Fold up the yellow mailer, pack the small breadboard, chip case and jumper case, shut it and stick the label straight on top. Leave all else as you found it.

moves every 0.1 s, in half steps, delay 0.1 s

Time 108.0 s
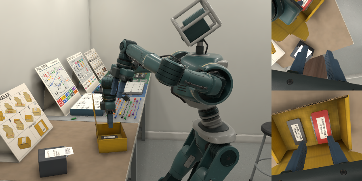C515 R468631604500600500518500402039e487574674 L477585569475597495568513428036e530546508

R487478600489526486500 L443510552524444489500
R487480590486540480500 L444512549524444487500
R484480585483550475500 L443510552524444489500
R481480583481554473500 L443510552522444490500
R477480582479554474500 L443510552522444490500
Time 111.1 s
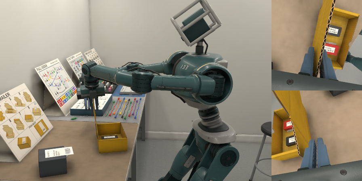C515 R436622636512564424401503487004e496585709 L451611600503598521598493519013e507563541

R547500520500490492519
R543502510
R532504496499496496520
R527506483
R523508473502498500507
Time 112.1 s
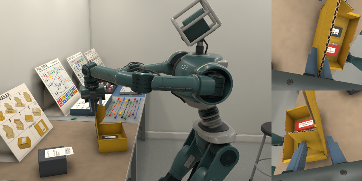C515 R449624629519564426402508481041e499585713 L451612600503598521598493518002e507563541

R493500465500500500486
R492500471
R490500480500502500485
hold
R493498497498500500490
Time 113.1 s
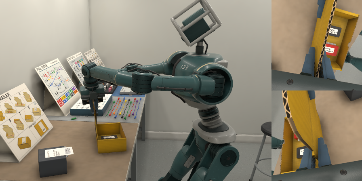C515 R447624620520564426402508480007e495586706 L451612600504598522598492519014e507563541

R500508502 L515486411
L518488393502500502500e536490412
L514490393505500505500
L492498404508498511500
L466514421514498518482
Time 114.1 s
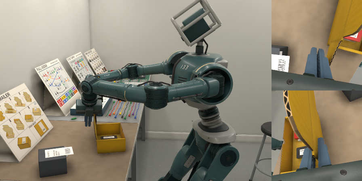C515 R447624620520563425402508481007e495586706 L446620571485593535597508522003e519570515

hold
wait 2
R500510502 L506506499500502500500
L516510497500504500500
R500512502 L533506494
L550500494
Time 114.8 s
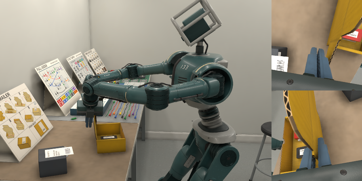C515 R447624620520563425402508481007e495586706 L448621571485592535598508520003e520571513

L552496504499498506500
L544496516498496511500
L534498528498496513500
L527498534499496515500
R500512502503504504500 L520500539498496513500e505488495
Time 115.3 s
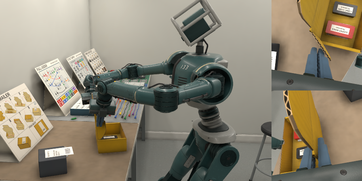C515 R447624619521563425402507479007e495586706 L459620573477591533596516523002e528570505

R505512503502504510500 L515502538498496511500
R511512504498504523500 L519506527499498506500
R522514506497504535500 L525512513
R528516507496502542500 L526516507
R528520507496500542500 L526520507
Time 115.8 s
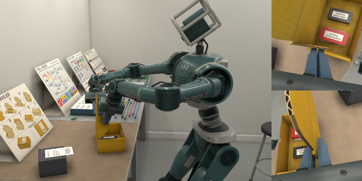C515 R449624620511563424402495481007e500586714 L465621580468590531594524525003e529569504

R528522507496500542500 L524522508
R528524507494500542500 L522524506
R525526505494500542500 L519526504
R523528506495500540500 L517528503
R522530506495500540500e527504525 L515528503
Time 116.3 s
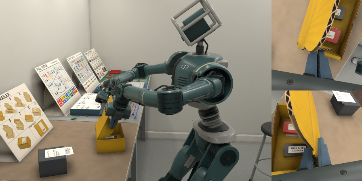C515 R457626621482556419415450484007e510588726 L473628582468590531594524525003e531571502

R522532506495500538500 L514520497
R517528505495500529500 L518478476
R513526504498500523500 L521430461
R511526504499500518500 L532400488e529450480
R511524504499500516500 L538400529
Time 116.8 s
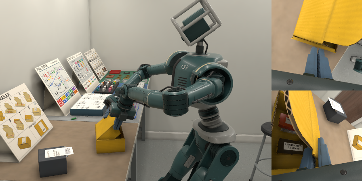C515 R462631622465542416437423488007e516590731 L478624577468589531594524525003e536570498

R507520503500500508500 L524424571
R505516503 L505452601
L488478616
L481494614e424480590
L487500572
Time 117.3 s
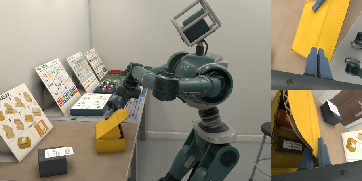C515 R463632622461537416446417489007e519594732 L482607597469590531594524525003e525560510

hold
L500500500
hold
R502512502 L498504502
R500510502504500489500 L499530516
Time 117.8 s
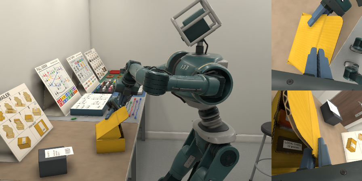C515 R463633622461537416446417489007e519594732 L481606606468590531594524525003e519558517

R498510502505500485500 L504554530500502500500
R498510502503500485500 L517558523
R498512502504500489500 L531550512
R498510502504502487500 L525552505501498504500
R496504501501502485500e491488496 L515556501500496508500
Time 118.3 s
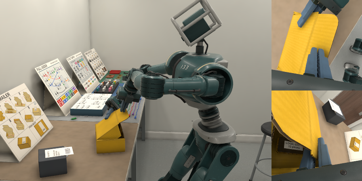C515 R463632622464541416441420487008e517591732 L484618611468589531594525525002e516563521

L502552500497494515500
L494546499496492519500
L487538496496490523500
R496504501 L481536496496490523500
R496506501499504496500 L479534496495490517500e490520520
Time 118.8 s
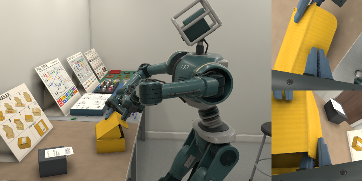C515 R463632622465542416439422486008e516589731 L484628611453584528587539529003e514570523

R500510502497502505500 L479534496496492513500
R507518503497502515500 L487528496498496509500
R513522502494502523500 L502526498
R516528501494500530500 L508524498
R516528501494498530500 L512516500499498496500
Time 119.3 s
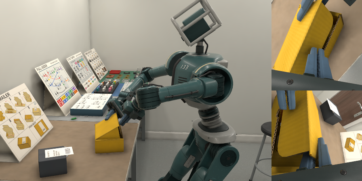C515 R463634622458534416451413489008e521598732 L481635611440577523579552533002e513575526

R515528501499498516500 L524484497495502487500
R513528502501498506500 L531452490489506476500
R508530500 L504434481488508470500
L469440475488508470500
L437468471490508469500
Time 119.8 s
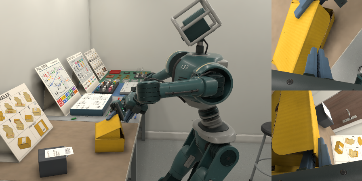C515 R464634623454525415465407492007e527605732 L486628609453586519587542527003e513567524

L423498470490508471500
L448508482495506483500
hold
L498500498500500500500
hold
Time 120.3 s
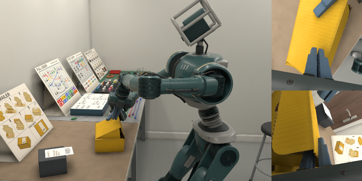C515 R464634622454525415465407492007e527605732 L474624604471594516595525520003e514564525

L504500501500500502500
L531496510504498509500
L554492518510496518500
L561506523512494522500
R508530500502500498500 L554524526513494524500e497516505
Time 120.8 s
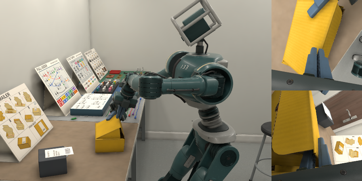C515 R464634622454525415465407492007e526605732 L480623606464591519592532522003e515564523

R504522499505500483500 L521544524511496524500
R502512500506500470500 L491554518510496522500
R498508500504500477500 L479546508507496515500
R498510500504500487500 L476528501502496512500
R500508500 L475520499500496508500
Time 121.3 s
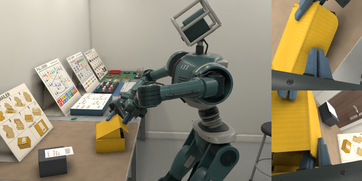C515 R464635622458532415454412489007e522599733 L485633611445580525583547530003e514573524

R502510500499500496500 L477516496499496506500
R506512499497500505500 L485518497
R510516498496500511500 L493518497
R512518498496498513500 L498514498
R512518498496498511500 L498508500
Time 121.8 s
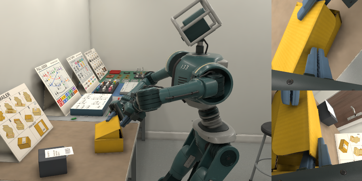C515 R463636623454528416461409491007e526604732 L482636611440577524579552532002e513576525

R512516498499498506500
L498492500498502500500
R510512498 L514464497494504489500
Re496494501 L525436493490506478500e501430496
L505430483488508472500
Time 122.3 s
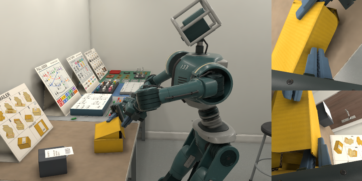C515 R464637623452523415468405492007e529609732 L484635610444580523582549530003e513574525

L471440475488510472500
L437470471488510470500
L425500472490508471500
L450508483495504483500
L483504495
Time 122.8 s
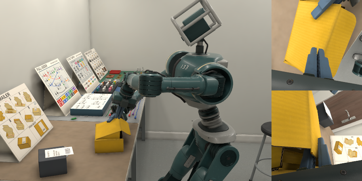C515 R464637623453523415469405492007e529608732 L477623605467593517593530520003e514562524

hold
hold
L511482506507500503500
R504510499502498491500 L525462513511502506500
R500500498504498477500 L535464522514500508500
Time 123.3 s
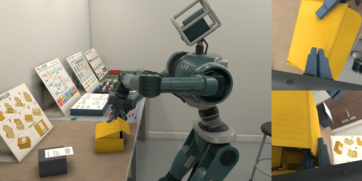C515 R464637623453523415469405492007e529608732 L474622604471594518595525519003e514562524

R495490497505498460500 L538478529515500505500
R491486498505498454500e439410500 L539492531515500505500
R489488498508500456500e446414494 L538502529513500506500
R492496500506500466500e464444491 L525524522509500502500
R496502501504500479500e485476495 L503548507
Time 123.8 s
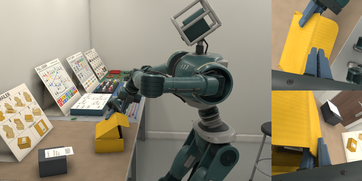C515 R462632622463538415443419489007e517591732 L485617612465589530593529522003e516562521

R498508502 L488552500500498508500
R500510502502502491500 L483544497498494519500
L483532497498490523500
L479526498496490523500
R500512502501500496500 L477524496496490521500
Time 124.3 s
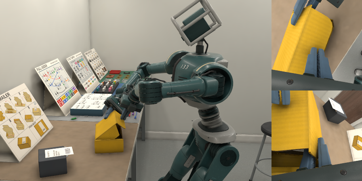C515 R462631622466542416437424488007e515587731 L483628612454584529588539526003e514569523

R502512502500500500500 L477524496498492519500e493516516
L481518498498494513500
R504510501 L489510498
hold
hold
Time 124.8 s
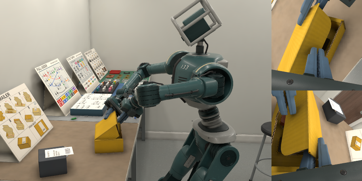C515 R462632622464541416439422488007e515588731 L479631612440576525580553530003e513572526

R507514503499502504500 L500516498
R511520502497500515500 L502526500500500498500
R515524501496500519500 L504526499499502494500
R515524501496500521500 L502520500500502492500
R515528501497500527500 L504512499500502492500
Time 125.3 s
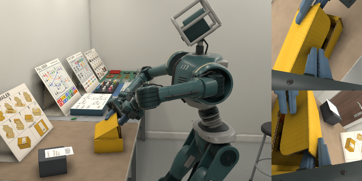C515 R462634622460535416448415489007e520596732 L480634612441577525580552530003e513575526

R515530501497500527500 L504502499500502492500
R513526502499500518500 L500496500
R510520500
L496496499
hold
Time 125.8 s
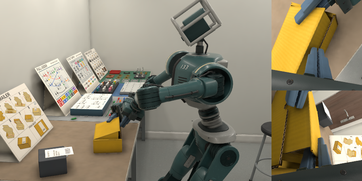C515 R464637623452522415469405493007e530610731 L482637612447581526584546529002e513575525

hold
hold
L512470488494504491500
L526444477488508482500
L505440473486510478500
L470454471485510476500
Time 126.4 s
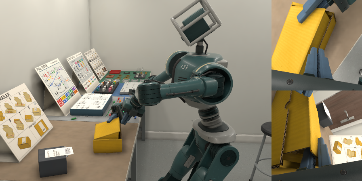C515 R464637623452521415470405493007e530610731 L484633611451584525587543526003e514569523

L440478473487510476500
L430502477490508478500
L453510487493504487500
L485504497497502496500
hold
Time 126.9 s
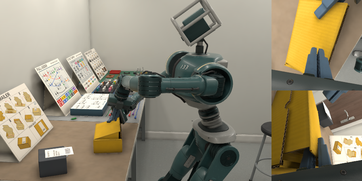C515 R464637623452522415470405493007e530610731 L473626604472594518596526514003e514563524

L500500500500500500500
hold
hold
L500510500
R504510501 L500520500
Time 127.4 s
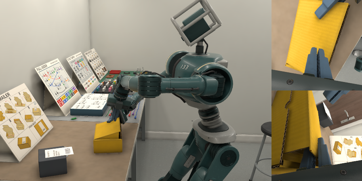C515 R464637623452522415470405493007e530610731 L473626604473594518596525514003e514563524

R502502500 L502526500
R498492500501498496511 L504522499
L504514501
R503496504
R511498524
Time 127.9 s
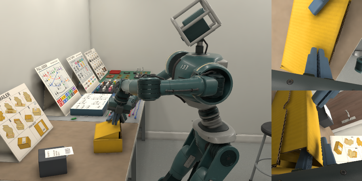C515 R464637623453523415468406492018e528608732 L473631604473594518596525514003e513566525

R517492548
R520488559
R520488559
R521490557
R518490553 L502502500
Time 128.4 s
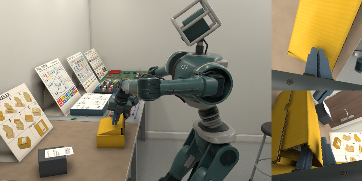C515 R468635635453523415468406492018e533596740 L473631604473594518596525514003e513566525

R512492532 L508514500
L512526500
L512534500e498510502
L510540500
R498498500 L508542500
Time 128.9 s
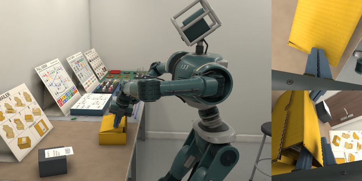C515 R471634642453524415468406491019e536589744 L475635604471594518595526514002e513567524

L508546498
L508548498
L507550497
R498490498492500500500
hold
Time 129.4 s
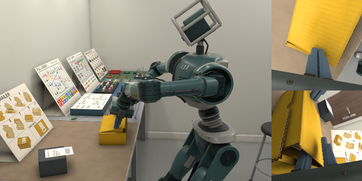C515 R471634642453527416468406488019e536588744 L475636604470593518595528514001e513568524

hold
L506548499
R498494500 L506546499
R496506501 L506532499
R496518501 L504512499
R496518499 L501480504
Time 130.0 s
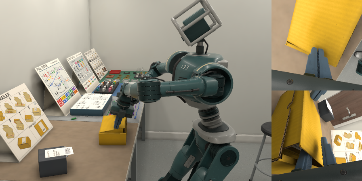C515 R471635642453526415468406488018e536589744 L475636604471594518595527514001e513568525

R498512498 L489452514
L458458547500504500500
L433490574500508500500
L424524582500510500500
L428540571500510500500
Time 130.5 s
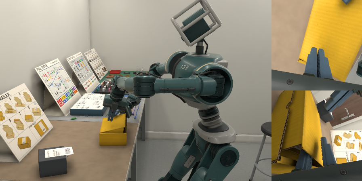C515 R471637642453524415468406491018e536590743 L465630616473595519596525510003e509566534

L457544541
L484538513
L498528500
L500520498
L500514500
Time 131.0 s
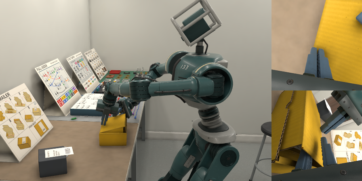C515 R471637642453524415468406491018e536590743 L457639623474595519597525507003e506573547

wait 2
L498516498
R501500504 L498518498
R510494522
R523488544 L500518500500500500500
R525486556
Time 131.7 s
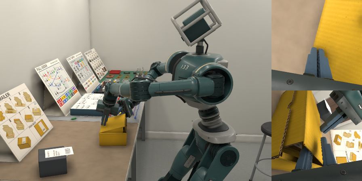C515 R473636645453524415468406491018e537589744 L457639623474594520596525507003e506573547

R523488557
R519490557
R515494554 L500516498
R508496533
hold
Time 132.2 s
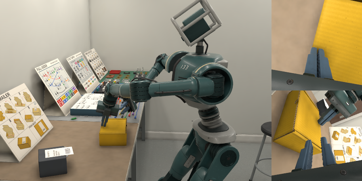C515 R479633660453524415468406492018e547576749 L457640623474594520596525507003e506574547

R498502500
hold
hold
hold
R453512509506516489510 L498464498500500500531
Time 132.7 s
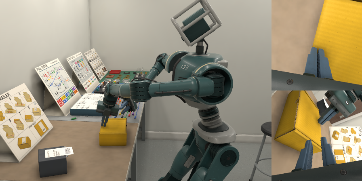C515 R479633660453524415468406492018e548576749 L457640623474594520596525507003e506574547

R409522515512534479500 L498428498e501454494
R401524517513538475500 L498440500
R416524518513534471500
R432518515511528471500
R445510513510522476500 L500500500
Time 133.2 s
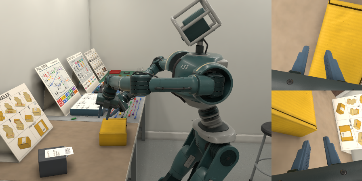C515 R458638664439542433447415495028e541580747 L457630623474594520596525507034e506568546

R455508511510520476500e461488487
R461508510511520471500
R462504505512520467500
R474500501511518463500
R483492497511516461500
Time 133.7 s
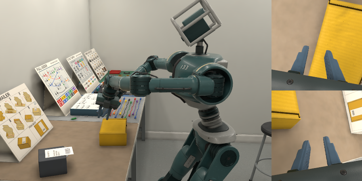C515 R446640666443565450425434500028e530578743 L457630623474594520596525507034e506568546

R493484495511512461500
R504480491513510461500
R514472489515508460500
R522462490515504460500
R531452490515500460500
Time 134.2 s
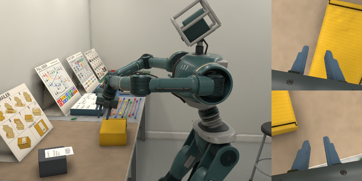C515 R447634664467587463406466503028e519575737 L457630623474594520596525507034e506568546

R539444490515498462500
R546436493517496462500
R546436495516496464500
R528462499510496480500
hold
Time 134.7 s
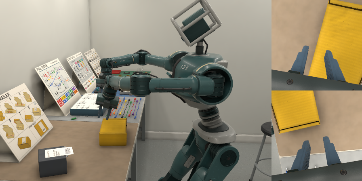C515 R458618662499597475400499498028e511568730 L457630623474594520596525507034e506568546

R500500502
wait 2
R500502500
hold
R498502500
hold
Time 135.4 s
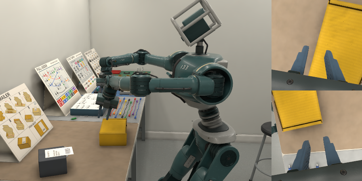C515 R459618662500597476400500498028e510567729 L457630623474594520596525507034e506568546

hold
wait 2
L502502500502504500500
L502504502508510498500
L504506501512514498500e506504477
L506508499516518499500e508502468
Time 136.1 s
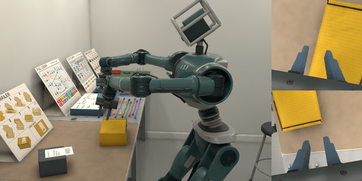C515 R458618662500597476400500498028e510567729 L457630623475594523597525504034e506569545

L506506499523522502500e508510460
L504502497527526505500e513516451
L501496494532526508500e518516446
L498492488535524514500e522516443
L495486483537520521500e528516435
